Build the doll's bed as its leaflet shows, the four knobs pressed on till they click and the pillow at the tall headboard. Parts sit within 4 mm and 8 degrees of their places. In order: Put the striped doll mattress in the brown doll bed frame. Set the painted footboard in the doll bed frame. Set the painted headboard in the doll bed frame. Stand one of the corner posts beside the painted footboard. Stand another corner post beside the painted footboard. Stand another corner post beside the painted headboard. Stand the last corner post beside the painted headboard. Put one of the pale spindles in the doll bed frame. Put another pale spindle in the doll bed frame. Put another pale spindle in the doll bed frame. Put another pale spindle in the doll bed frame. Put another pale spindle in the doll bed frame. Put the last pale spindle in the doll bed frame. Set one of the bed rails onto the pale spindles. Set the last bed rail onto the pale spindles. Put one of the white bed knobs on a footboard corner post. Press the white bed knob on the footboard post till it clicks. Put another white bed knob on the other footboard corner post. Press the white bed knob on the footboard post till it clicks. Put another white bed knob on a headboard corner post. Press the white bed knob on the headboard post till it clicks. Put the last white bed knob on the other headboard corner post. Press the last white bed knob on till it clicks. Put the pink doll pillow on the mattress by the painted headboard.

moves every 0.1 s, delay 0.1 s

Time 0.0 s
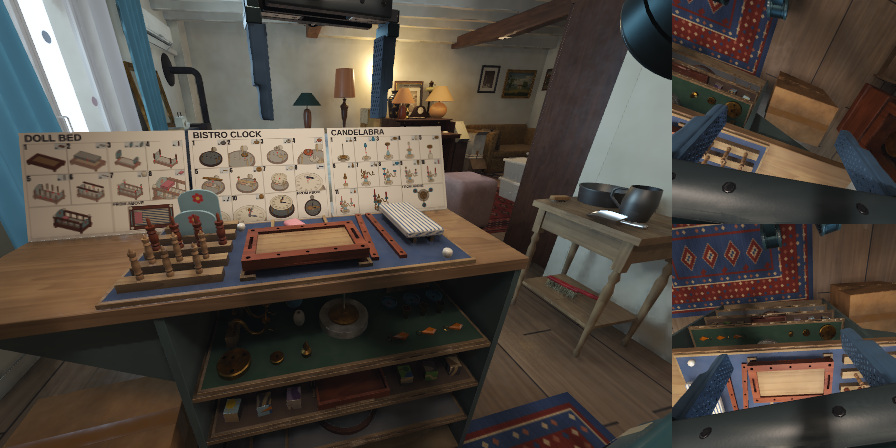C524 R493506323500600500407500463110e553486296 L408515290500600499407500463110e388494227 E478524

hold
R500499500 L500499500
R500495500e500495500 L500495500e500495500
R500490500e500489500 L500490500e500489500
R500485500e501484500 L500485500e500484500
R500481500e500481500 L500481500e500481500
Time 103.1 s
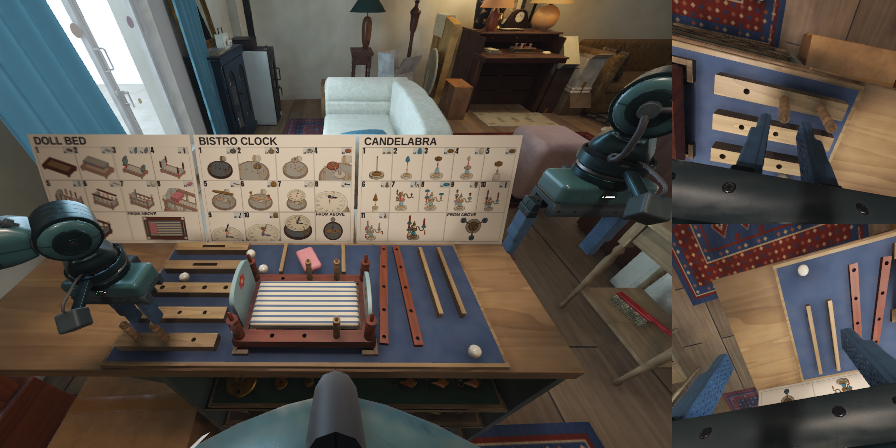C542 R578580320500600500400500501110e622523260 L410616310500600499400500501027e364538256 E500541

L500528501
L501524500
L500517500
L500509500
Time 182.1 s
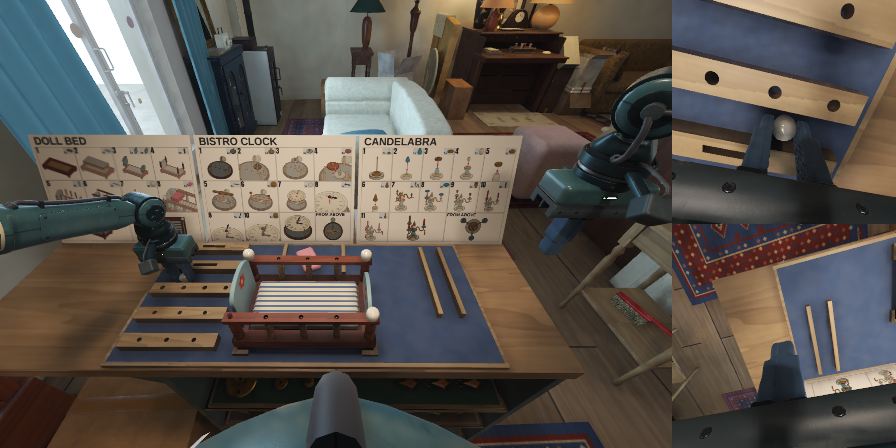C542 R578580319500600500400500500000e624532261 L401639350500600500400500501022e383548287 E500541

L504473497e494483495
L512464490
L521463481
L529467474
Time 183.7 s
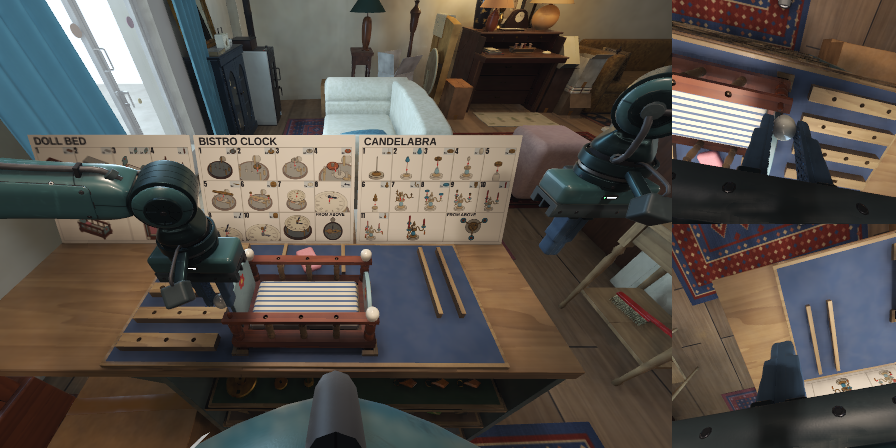C542 R578580319500600500400500500000e624532261 L448603310500600500400500501022e381527284 E500541

L501504498
hold
hold
L500501501
L500502501
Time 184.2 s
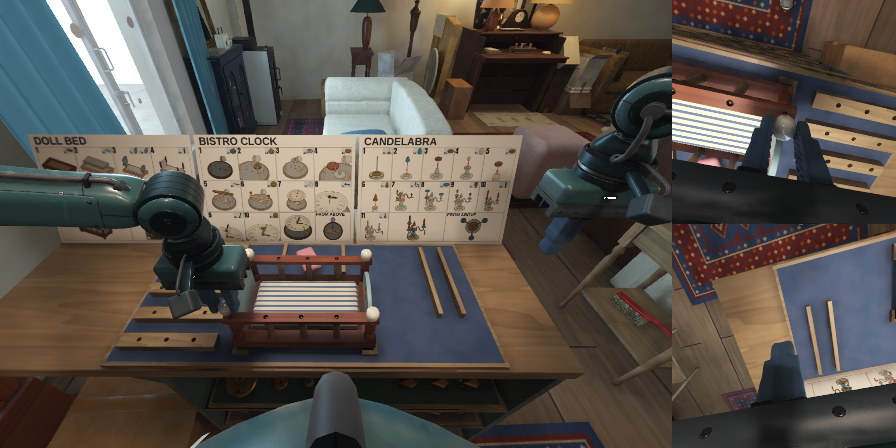C542 R578580319500600500400500500000e624532261 L448604309500600500400500501022e381527284 E500541

L500503501
L500504501
L500505500
L500506500
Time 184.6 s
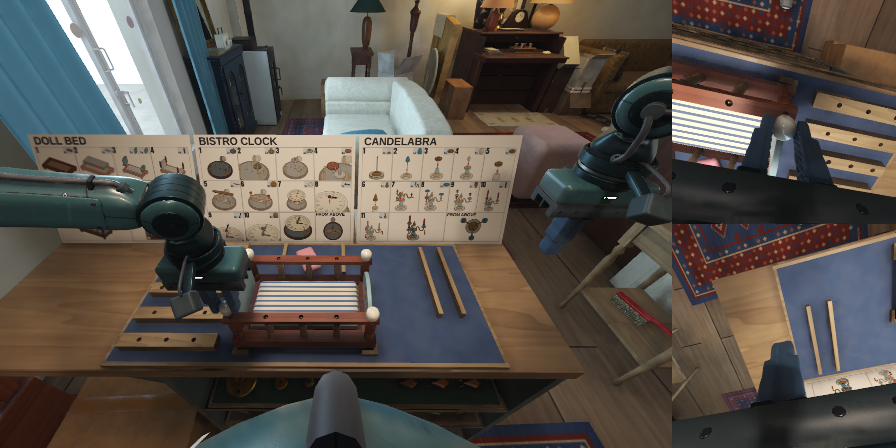C542 R578580319500600500400500500000e624532261 L448606310500600500400500501022e382528284 E500541

L500506500
L500506500
L500505500
L500505500
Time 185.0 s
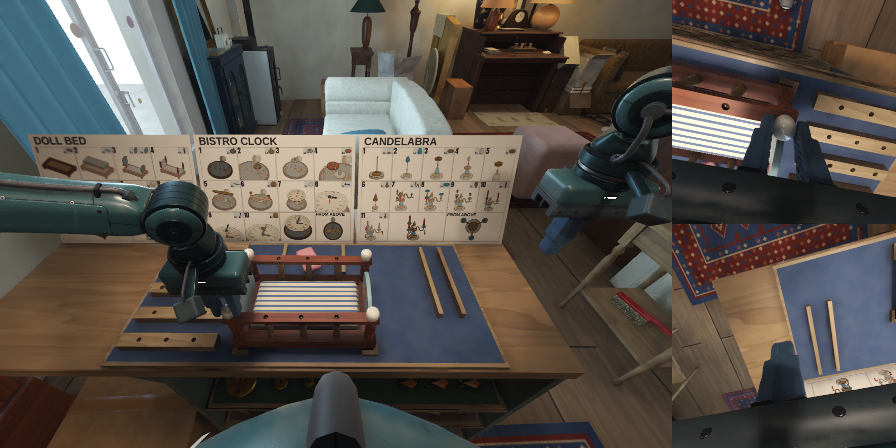C542 R578580319500600500400500500000e624532261 L448608310500600500400500501022e382529285 E500541

L500506500
L500506500
L500508500
hold
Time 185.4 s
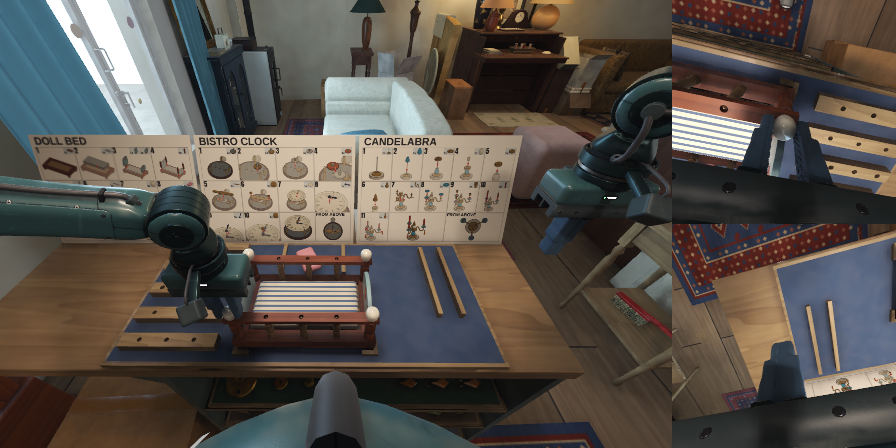C542 R578580319500600500400500500000e624532261 L449610310500600500400500501022e382530286 E500541

L499506500
hold
hold
L499503500
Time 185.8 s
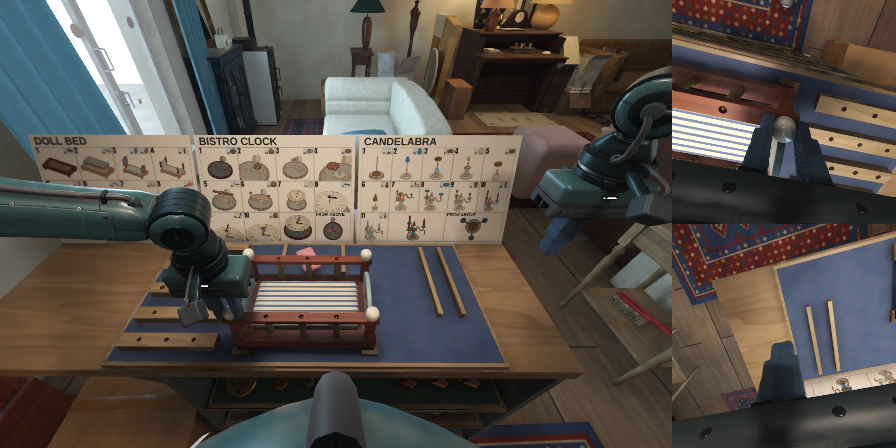C542 R578580319500600500400500500000e624532261 L449610310500600500400500501021e382530286 E500541

L499501500499500500514
hold
L500500500
hold
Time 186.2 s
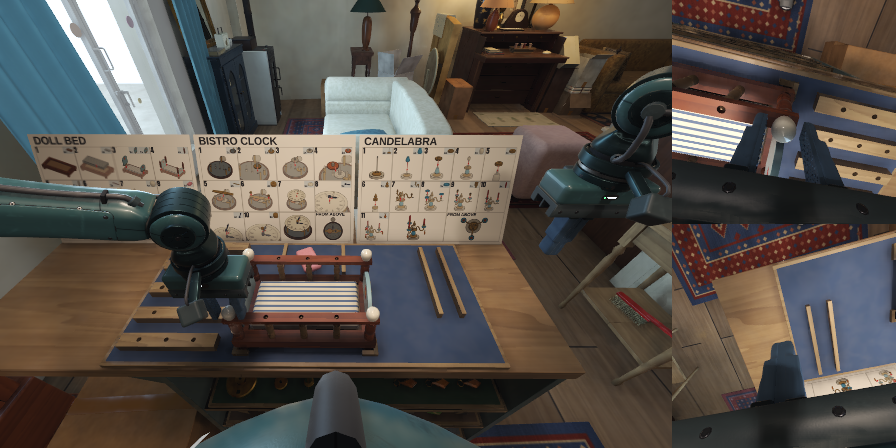C542 R578580319500600500400500500000e624532260 L448610310500600499400500501035e382530285 E500541

hold
L500494500
L500487499
L500485499
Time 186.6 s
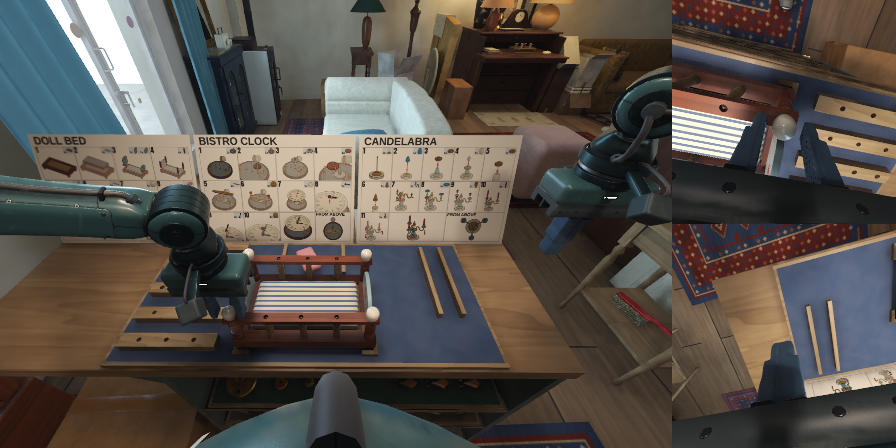C542 R578580319500600500400500500000e624532261 L448607310500600499400500501035e382529284 E500541

L500488499500501501500
L500494500
L500498500500500500500
hold
